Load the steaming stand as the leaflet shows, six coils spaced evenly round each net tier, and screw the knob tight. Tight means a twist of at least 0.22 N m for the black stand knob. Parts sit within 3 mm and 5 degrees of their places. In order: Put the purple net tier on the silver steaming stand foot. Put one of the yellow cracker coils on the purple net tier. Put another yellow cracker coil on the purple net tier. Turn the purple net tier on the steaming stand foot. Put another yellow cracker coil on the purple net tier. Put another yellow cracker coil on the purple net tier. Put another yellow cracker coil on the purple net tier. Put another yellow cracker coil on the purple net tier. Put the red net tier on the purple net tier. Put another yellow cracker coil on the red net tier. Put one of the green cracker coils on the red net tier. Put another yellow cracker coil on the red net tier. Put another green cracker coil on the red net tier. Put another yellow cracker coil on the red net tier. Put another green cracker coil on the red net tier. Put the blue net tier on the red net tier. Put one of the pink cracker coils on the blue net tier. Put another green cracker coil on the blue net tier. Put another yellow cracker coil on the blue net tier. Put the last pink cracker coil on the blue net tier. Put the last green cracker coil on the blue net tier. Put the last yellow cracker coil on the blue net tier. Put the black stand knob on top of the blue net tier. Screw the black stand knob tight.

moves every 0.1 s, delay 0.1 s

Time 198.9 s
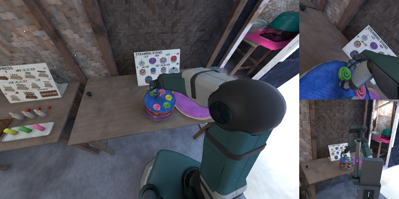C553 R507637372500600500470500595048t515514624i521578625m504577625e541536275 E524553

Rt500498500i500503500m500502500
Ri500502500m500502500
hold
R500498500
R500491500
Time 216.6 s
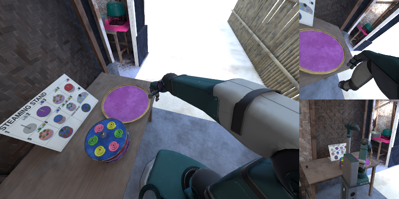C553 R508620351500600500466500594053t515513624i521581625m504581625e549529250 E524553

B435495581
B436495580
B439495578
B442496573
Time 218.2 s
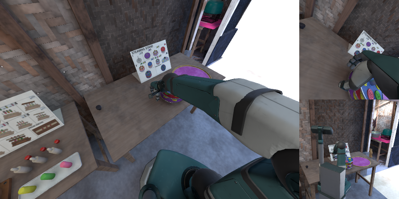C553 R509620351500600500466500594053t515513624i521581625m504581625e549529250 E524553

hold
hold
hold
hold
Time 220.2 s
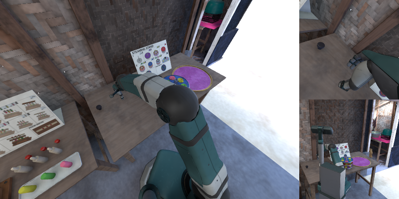C553 R443640367501600499436501577053t515513624i521581625m504581625e515551286 E524553

R447513494500493501500
R447514493500493501500
R447514491501493501500
R449513489501494501500
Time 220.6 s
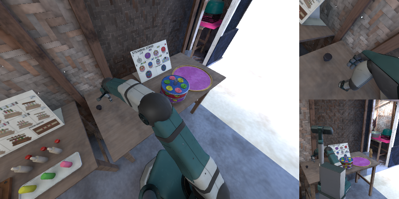C553 R420646365501600499429501570053t515513624i521581625m504581625e503564290 E524553

R454512489500494501500
R461512490500495501500
R474514492500497501500
R487514496
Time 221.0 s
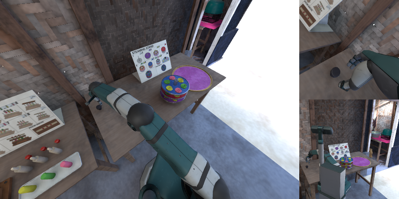C553 R401651361501600500423501564053t515513624i521581625m504581625e492579291 E524553

R494508498
R498503499
hold
hold
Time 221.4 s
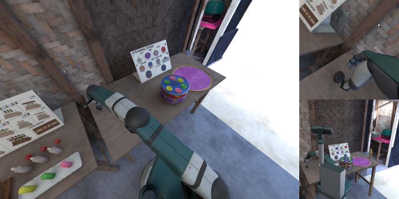C553 R397656360500600500422500563053t515513624i521581625m504581625e490584291 E524553

hold
hold
hold
R501499500
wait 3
Rt500499500i500501500m500499500
Rt500494501i499507501m500490497
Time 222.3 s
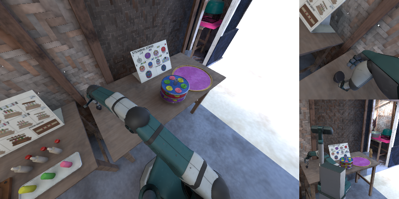C553 R398655360500600500422500563053t515513624i521581625m504581625e490583291 E524553

Rt500485501i497516501m500471479
Rt500480499i495520499m501466460
Rt500482497i495516497m502477457
Rm501492476
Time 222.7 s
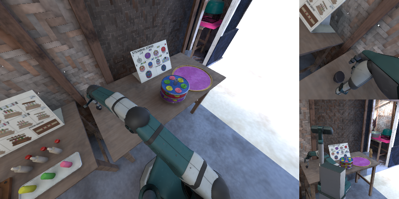C553 R398655360500600500422500563063t515495625i517601625m505547594e490583291 E524553

Rt500495499i499503499m501497491
Rm500500495
hold
hold
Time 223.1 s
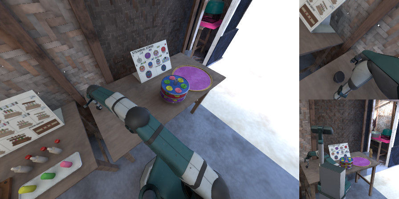C553 R398655360500600500422500563071t515488623i515605624m506543576e490583291 E524553

R501507501t500512502i500489502
R501514501
R501520501t500514501i500486501
R500521499t500510500i500489500
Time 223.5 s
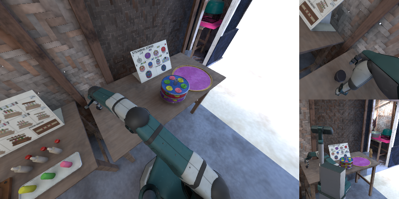C553 R398659361500600500422500563056t515499625i515595626m506544574e490584292 E524553

R500518499t500508499i500490499
R500513500t500507499i500497499
R501507500t500503500i500497500
Ri500497500
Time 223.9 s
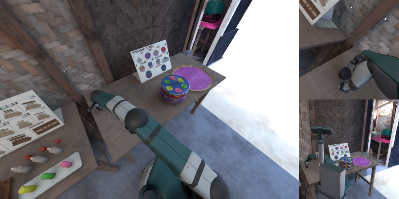C553 R398667361500600500422500563040t515509624i515585625m506544574e489588292 E524553

Rt500504500i500492500m500500499
R500500500t500501500i500498500m501500500
Rt500503500i500496500
Rt500504500i500495500m500500501
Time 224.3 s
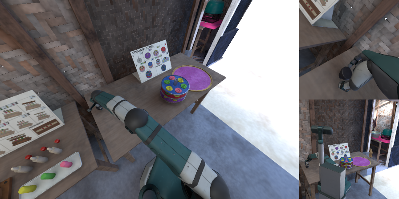C553 R398667361500600500422500563035t515511625i515579625m506544574e489588292 E524553

Ri500495500
Rt500504500i500496500
Rt500504500i500496500
Rt500504500i500496500
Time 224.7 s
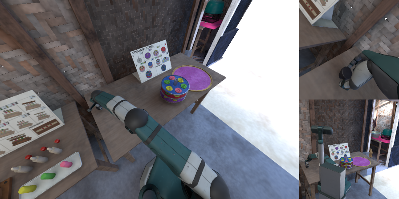C553 R398667361500600500422500563028t515516625i515574625m506544575e489588292 E524553

Rt500505500i500496500
Rt500505500i500496500
Rt500501500i500499500
Rt500504499i500496499m500500499
Rt501508498i501492498m500500497
Rt501512498i501489498
Ri501489498m500500497
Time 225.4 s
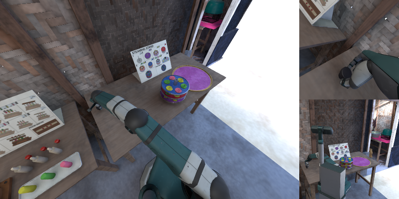C553 R398667361500600500422500563021t515520624i515570625m506544573e489588292 E524553

Rt500512498i501488498m500500497
Rt500512498m500500497
Rt501513498i502487497m500500497
Rm500500497
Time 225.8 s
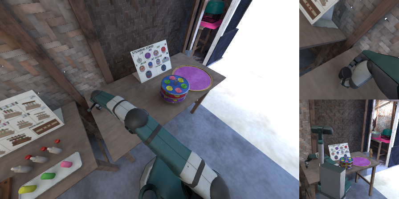C553 R398667361500600500422500563020t515521624i515569625m506544569e489588292 E524553

R501498500m500500497
R502491501m500500497
R505482504m500500497
R514476511500502500500
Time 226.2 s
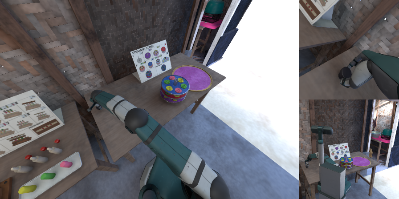C553 R398665361500600500422500563020t515521624i516569625m506544566e489587292 E524553

R525474519500505500500
R535478526500506500500t501513497m500501499
R541481529500507500500
R545482530500508500500
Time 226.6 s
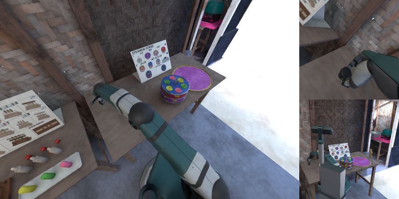C553 R408655368500600500426499567021t515521624i516569625m506544563e495579294 E524553

R546482530499508499500
R547482529499508499500
R548483527500508500500
R550482525500508500500
